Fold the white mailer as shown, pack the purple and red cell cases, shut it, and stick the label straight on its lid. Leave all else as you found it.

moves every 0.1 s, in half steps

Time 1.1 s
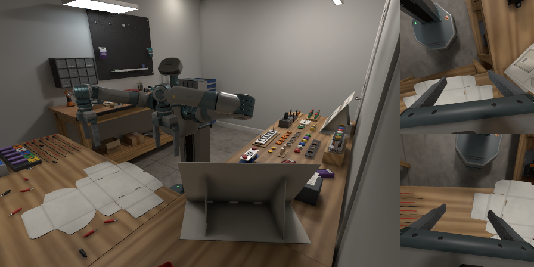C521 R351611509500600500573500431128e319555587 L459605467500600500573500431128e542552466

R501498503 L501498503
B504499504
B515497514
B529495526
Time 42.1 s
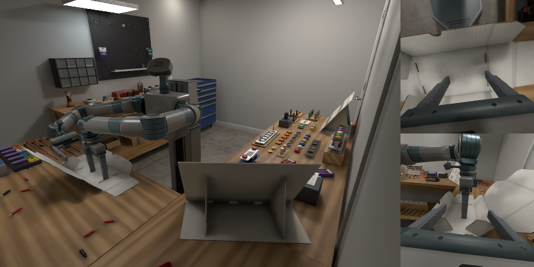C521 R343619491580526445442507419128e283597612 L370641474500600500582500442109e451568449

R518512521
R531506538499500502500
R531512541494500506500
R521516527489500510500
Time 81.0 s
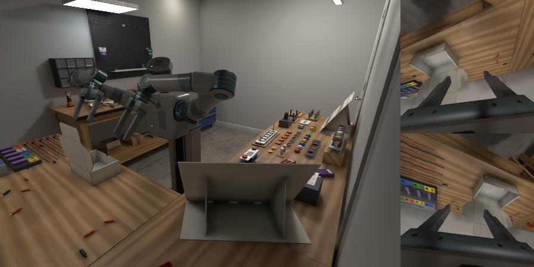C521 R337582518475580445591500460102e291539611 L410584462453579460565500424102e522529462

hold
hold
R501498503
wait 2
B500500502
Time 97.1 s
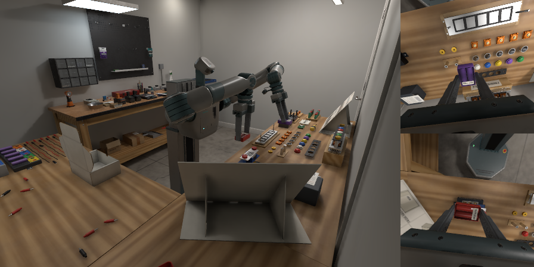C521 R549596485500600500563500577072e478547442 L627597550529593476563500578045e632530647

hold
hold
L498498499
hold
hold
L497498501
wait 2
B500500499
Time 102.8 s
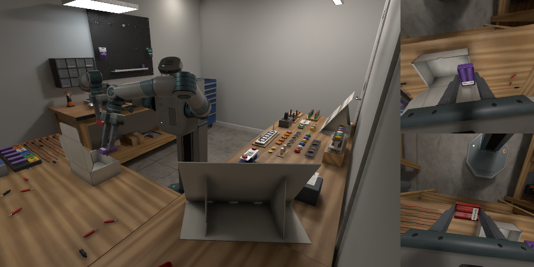C521 R350596549500600500581500441072e304547617 L383606474479593470581499441045e482531475

L400612499e389566497
L434626499e419574490
L462628500e445572487
L486612500e465566485
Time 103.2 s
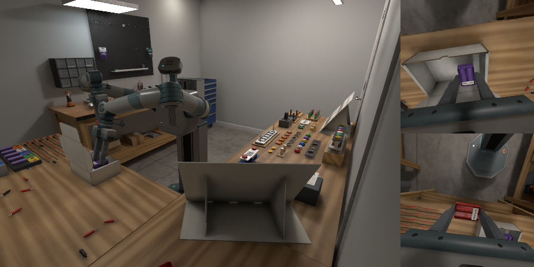C521 R350597549500600500581500441072e303547617 L372626474478593469581499441045e467541474

L499594502e478554486
L503568502e486542489
L503550502e491532492
L502530501e493520496
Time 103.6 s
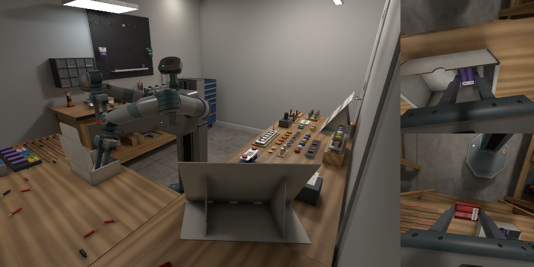C521 R350597549500600500581500441072e303547617 L372637474478593469581500441046e464548472

L502514501500500500512
hold
hold
hold
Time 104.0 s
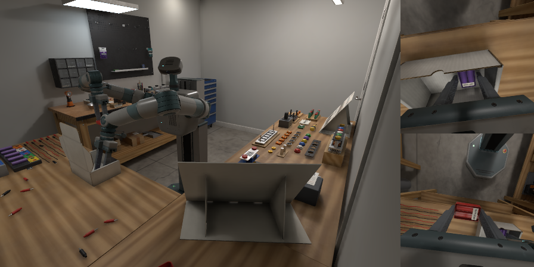C521 R350597549500600500581500441072e303547617 L371639474478593469581500441057e464549472

L504492500
L504464500
R504498498 L503430499
R505500477 L504402500
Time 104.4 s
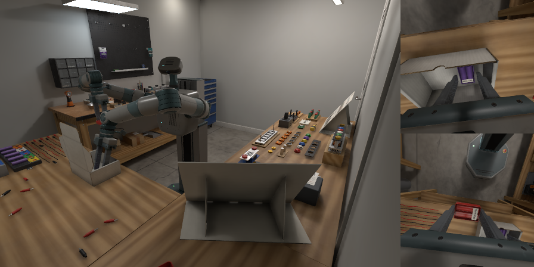C521 R350597549500600500581500441072e304547617 L372633474478593469581500441057e464547472

R508504449 L511388502502498501500
R511510415 L521380497504490500500
R512516385 L532374490509474501500e531438519
R515520363 L543372480516440501500e522434525
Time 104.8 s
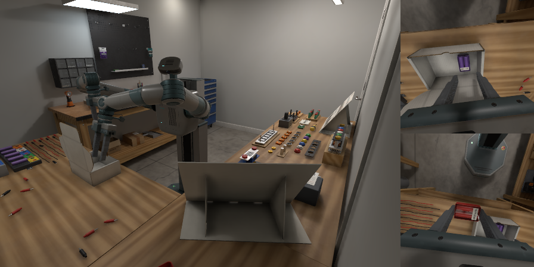C521 R352598535501600500581500441072e306547607 L375614473480593470585501447057e469538474

R516524350 L550372472524406503500e513436529
R516528345 L557376465530382505500e506446528
R516536342 L560384453535370505497e504456524
R516548345 L559394435536368503500
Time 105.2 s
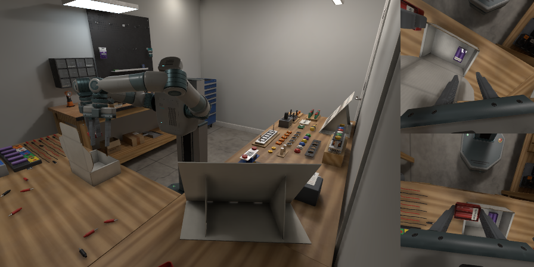C521 R354603511501600501581500441072e314549587 L383595467494597478599508508054e472528479

R515562351 L550406420536368503500
R514582372 L523432410533376504500
R511600396e548558415 L496456408528386504500
R507616429e530564441 L471482418522412502500
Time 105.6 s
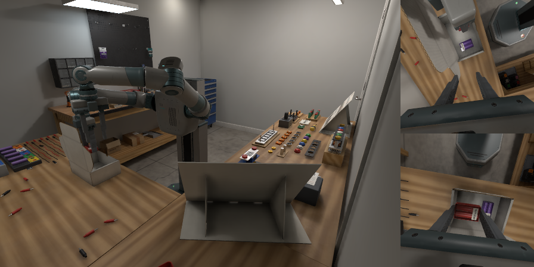C521 R356616491500600501581500441072e323556570 L387585453501600497572501569054e468527481

R501622456e515568460 L457496436513440501497
R501612479e503562480 L463504461506466501500
R501596494 L478504482
R503572499
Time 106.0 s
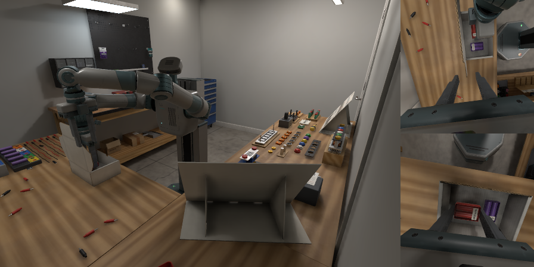C521 R356634486500600500581500441072e325565566 L381585446501600502556498583051e456533483

R503552502
R503532502
R501516503500500500512
hold
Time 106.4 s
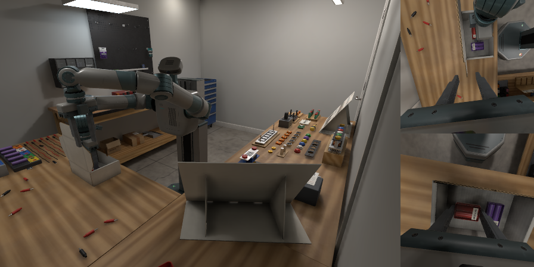C521 R356640486500600500581500441084e324569566 L381585446501600502556498583051e456533483

hold
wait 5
R498498503 L500498504
hold
hold
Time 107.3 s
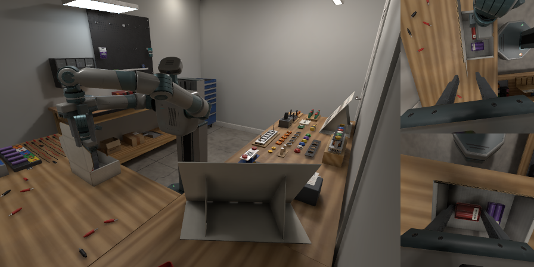C521 R356640487500600500581500441084e324569566 L381585446501600501556498583051e455533483

hold
L502498504
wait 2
R501464503
R501430503
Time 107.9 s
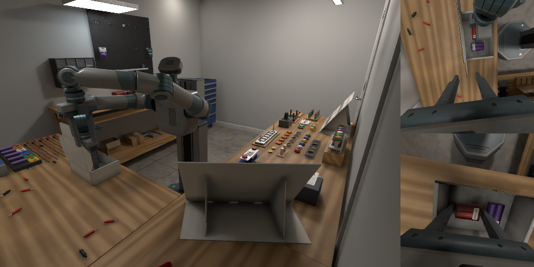C521 R356638487500600500581500441084e324569566 L381585446501600501556498583051e455533483

R500398504
R498386511500502500500
R491378518500512500500
R480372525502528501500
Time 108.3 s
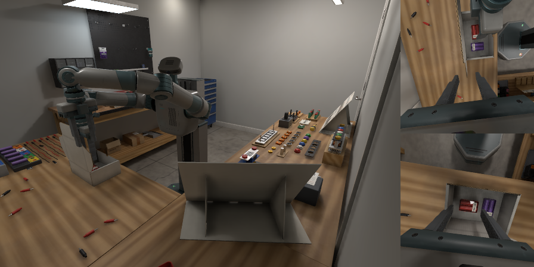C521 R355623488500600500580500440084e324560567 L381585446501600501556498583051e455533483

R467368534502560501500
R456370541502594501494e497420538
R444374545502620501500
R433382543502632501491
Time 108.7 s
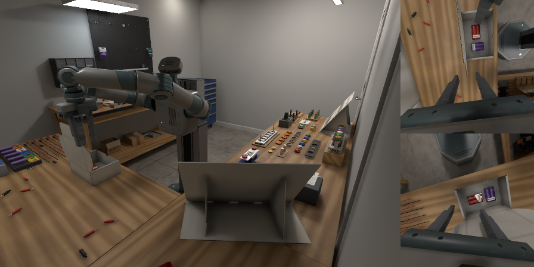C521 R348600494500600501541501409071e324548573 L381585446501600501556498583051e455533483

R418392536503634499500
R407404520501634498491 L501500503
R407428487500628500500 L493500507
R417454455502618501493 L487500513
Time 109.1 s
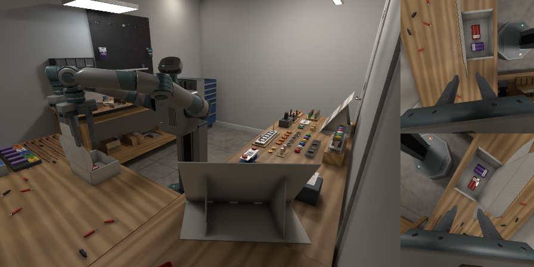C521 R333586496501600501470501405055e324539578 L380585446501600501556498583051e455533483

R441480435502592501500 L479498518
R464498433501562503496 L479498518
R483504452501532503500 L486498515
hold
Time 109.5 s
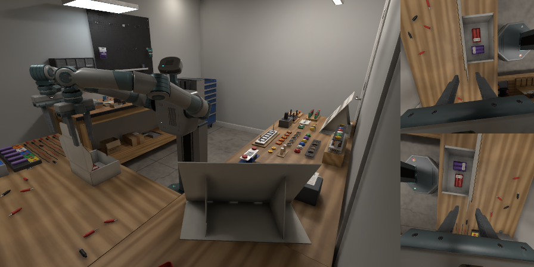C521 R327585486502600502439503421051e333539568 L377585448501600501556498583051e452533485

hold
hold
hold
hold
hold
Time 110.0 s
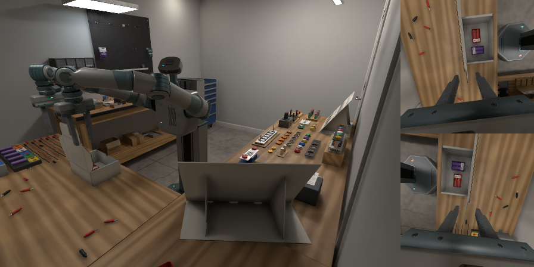C521 R326585485501600502438502421051e334539567 L377585449501600501556498583051e452533485

hold
hold
R503498502
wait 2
R505532503 L504530500
R508562503500502500488 L506562499500502500487
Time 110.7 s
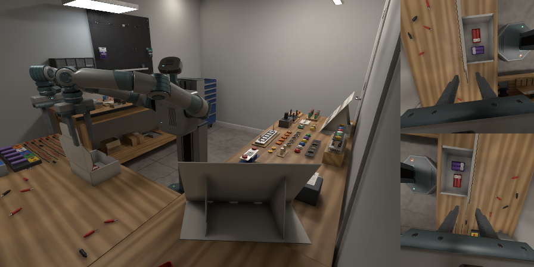C521 R327587485501600502439502421051e334539567 L377587449501600501556499583049e452533485

R506580501 L506578499
R504572500500502500467 L504572498500502500480
R503544502 L503546499
R504520505497506501482e493506503 L504520505500494500482
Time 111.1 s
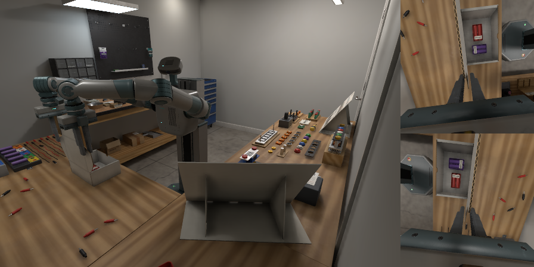C521 R327598485501600502438502422004e329545568 L377598448501600501557498582005e455538481

R511504512497538501500 L508504514497460501500e504494500
R517500518496576502500 L511500524496424502500e517474506
R527500521493608503500e487472532 L513500532494392506500e529454511
R533502523488622504500e486466538 L512502538493378507500e533446516
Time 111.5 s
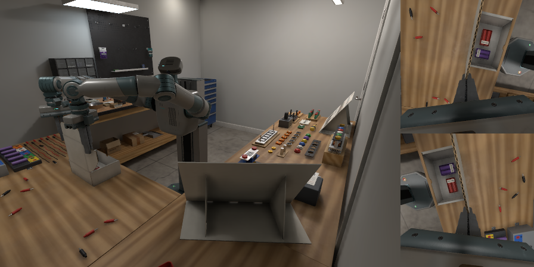C521 R330598488499600499412499452002e328542572 L379598451499600499521501598002e459534481

R537504520485626505500e486462541 L508504540493374512500e533444518
R539504517482626503500e490464539 L504504543492372516500
R541506514478626501500e495464535 L501506543493374519500
R541508509472622499500 L500508542491378525500
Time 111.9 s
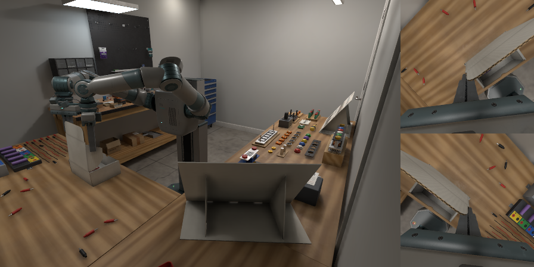C521 R335599490494600493401495510002e326535579 L379598457494600493461504592002e465523484

R541510509467618500500 L500510542489384529500
R539514513461594506500 L503514540483406534500e534438536
R534520521455564512500 L512520538475436536500e548448525
R530526528453532523500 L520526536465466537500e557462514
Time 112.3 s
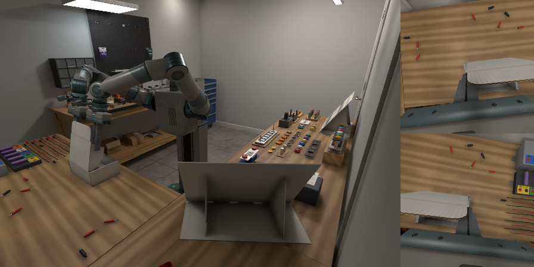C521 R341601492482595476423501563002e325528587 L380601464482595475417499556002e472513490

R528532534450510530500 L526532535456488536500e552470511
R526536535453500534500 L528534534453498534500e530468521
R523538535457496535500 L528538531455502531500e504474524
R520540532457496535500 L524540529454504528500e489500503
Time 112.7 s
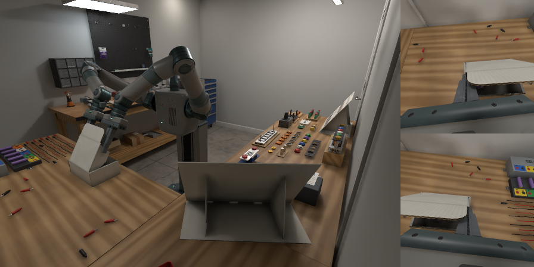C521 R345607497465581453423503563002e324523595 L384607469465581452417496555002e479507493

R517544529456498536500 L522544525452504529500e478546463
R515548526455498538500 L520546522450504530500e470594427
R512546519456498536500 L514546516452502531500e460626409
R509544515460498534500 L510542511458502530500e457642410
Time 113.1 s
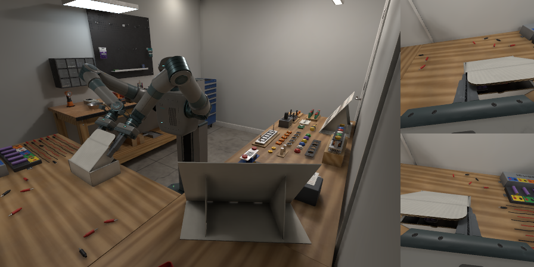C521 R348614501452558435421502561002e324527590 L386614472452558434419499559002e475517486

R506536509465498530500 L506534509464500527500e459642422
R505530508472500523500 L503526507472500523500e465626438
R504518505482500514500 L502516504482500514500e479588461
Le492546479
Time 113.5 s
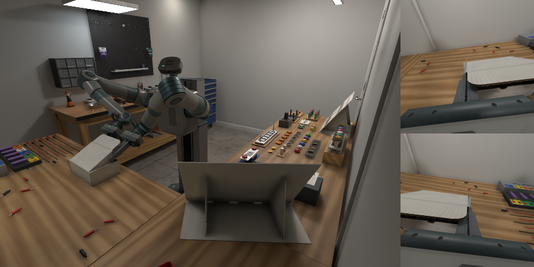C521 R348619502446543427420502560002e325536579 L387619473446543427419499559002e469536475

hold
R506496506503500499515 L505494508504500498515
R518492528520498487500 L522490525519500484500
R528482550539498475500 L539482550535500470500
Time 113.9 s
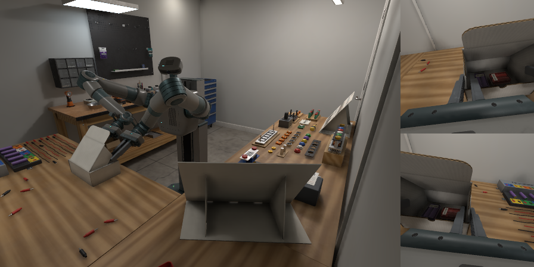C521 R349619504447547429420501560017e325536579 L388619475447547429419499559017e470537475

R526470572553498464500e486410609 L552462579545500462500e569398536
R510456579558500460500e484406636 L549440603546502465496e563386554
R471438569556500459500e474422658 L526414617539502472500e539384569
R435422556555500457500 L500396625529500480500e514390579
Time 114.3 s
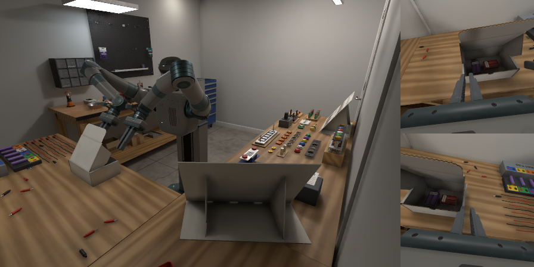C521 R349612515459575448420498560017e323522598 L395609490457570443420500560013e480520482

R418416526552500457496 L474388613520500487487e493404580
R421420491550500458500 L457388588e482424574
R432430458549500460500 L445392562e480442563
R444446435547498463500 L445406536
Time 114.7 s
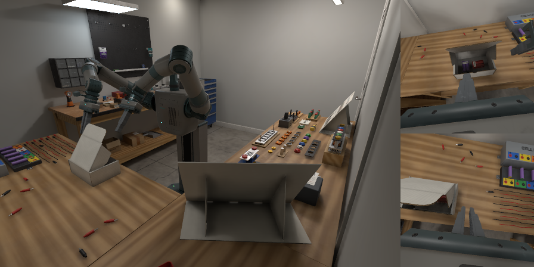C521 R336600514478593472420499560013e320519611 L388592504461575447419500559000e478506494

R460472421542498467500 L454430514
R473494415537498471500 L464452497500500500500
R479510412534500476500 L472468485
R484520405530500479519 L473472479
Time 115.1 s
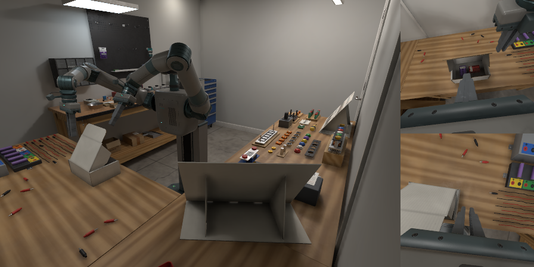C521 R331599502493599490420500560013e323525593 L382584504461576447419500559000e476503498

R500536382521500485500 L468472473
R519554356 L463468468
R550572340504500498526 L466470472
R582590341 L478478479
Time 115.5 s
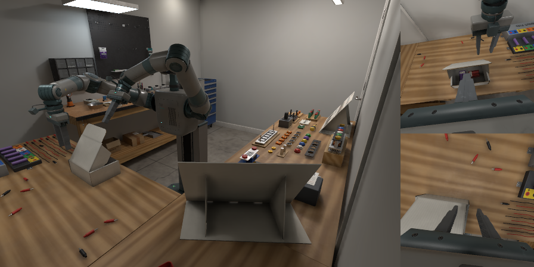C521 R333608478501600501420500559058e335538567 L376580499462576447419500559000e475505497

R601602367498500503513
R600614404 L498494499
R575598443496500502500
R543566473
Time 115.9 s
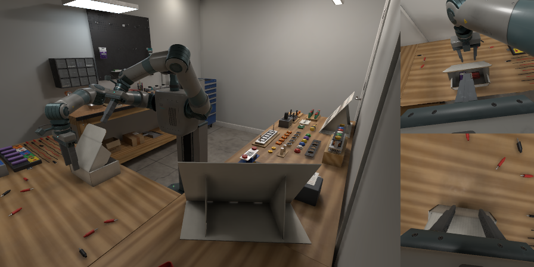C521 R348624463500600501419500559071e350552549 L376579498461576447419500559000e474505497

hold
hold
hold
hold
hold
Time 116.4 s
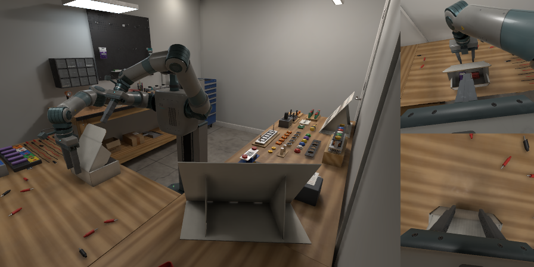C521 R349627462500600500419500559071e351554548 L375579498461576447420500559000e474505497

hold
R500498504
R498496503
hold
hold
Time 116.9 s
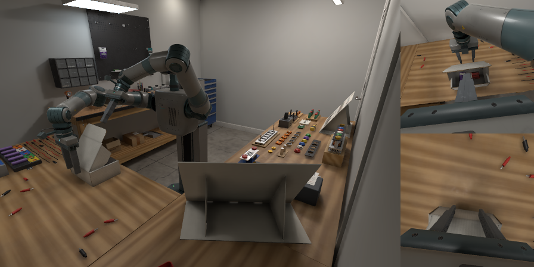C521 R349626462500600500420500559071e350554548 L375579498461576447420500559000e474505497

hold
hold
R505502510 L491496485500502500500e496506495
R508506514500502500500 L479498470
R508506514 L476506464
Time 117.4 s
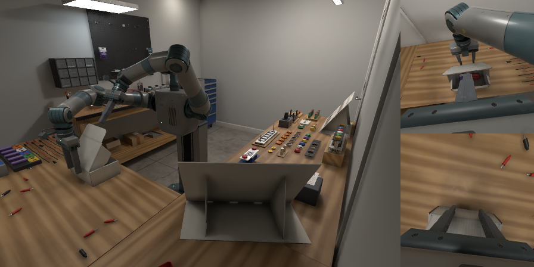C521 R349627463500600500420500560071e350554548 L373579495461576448420500560000e474505497

L480518471
L490528489
L503534507499500502500
L517546525495500504500
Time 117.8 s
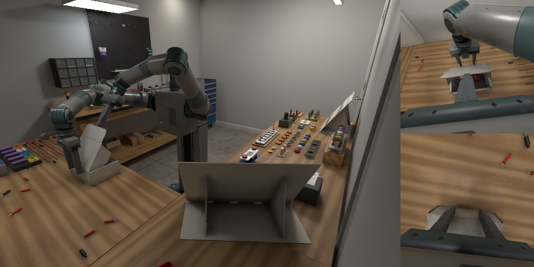C521 R350628463500600500420500560071e349553549 L372582492461576448420500560000e472508495

L530562540490500508500
L532578543486500510500e467510503
L528588539486500510500e456516503
L519592526488500509500e444528498
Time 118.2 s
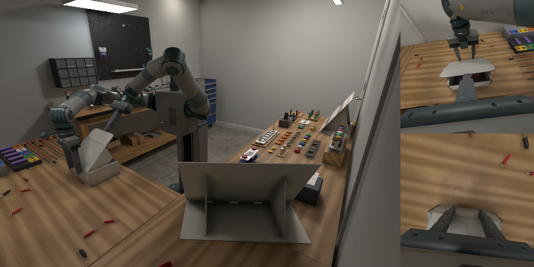C521 R349627463500600499420500560071e349554549 L377593500456569442420499560000e469508496

L509596512489500507500e435542490
L499596497492500505500e438552483
R506498506 L491590488493500503500e441558477
R503478502 L487576483496500502500e454556476
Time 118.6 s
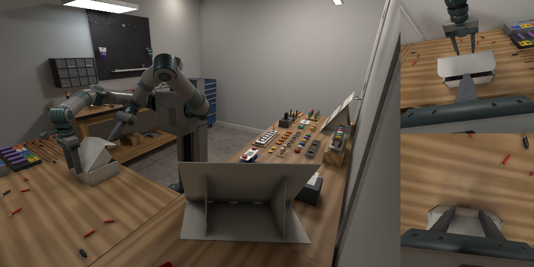C521 R349627463500600499420500560071e349554549 L377606500454565439420500560000e460514495

R505456503 L485564479e465550476
R510446514 L482546477503500499500e482540477
R521450527 L481530474505500496500
R530458542 L483518475509500494500
